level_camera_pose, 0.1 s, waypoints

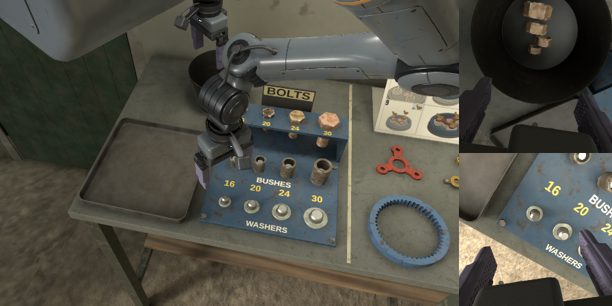R -5 663 479, 0 100 0, 83 0 55, 94. L -48 621 829, 0 100 0, 61 0 -79, 94. Base. Camera 804, 1 78 62, 100 -1 0
R499666370500600500583500555094 L488655457500600500561500421094 B500500500

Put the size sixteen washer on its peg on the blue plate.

done
